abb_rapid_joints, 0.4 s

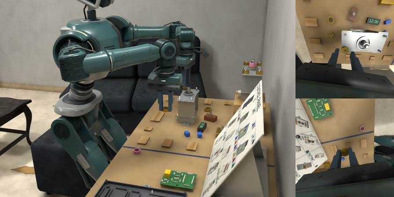R joints 106 65 -99 108 -82 92 -47, 432 -312 183, 1 0 -100, -100 1 -1, 22. L joints 89 21 -82 97 -90 98 -117, 440 41 161, -1 0 -100, -21 -98 0, 35. Torso joints 380. Base. Camera 686 -1379 649, -27 89 -37, 96 28 -3
T_ROB_R: MoveAbsJ [105.5,64.6,-98.7,107.5,-82.4,92.4,-46.6], vmax, fine, tool0;
T_ROB_R: g_MoveTo 22.2;
T_ROB_L: MoveAbsJ [88.6,21.2,-82.1,96.7,-90.2,97.8,-116.5], vmax, fine, tool0;
T_ROB_L: g_MoveTo 35.3;
Set_torso [379.5];
Set_base [0.0,0.0,0.0];

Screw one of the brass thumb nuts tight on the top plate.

T_ROB_R: g_MoveTo 0.0;
T_ROB_L: MoveAbsJ [89.4,22.3,-81.4,96.0,-89.1,98.9,-82.3], vmax, fine, tool0;
T_ROB_L: g_MoveTo 38.3;
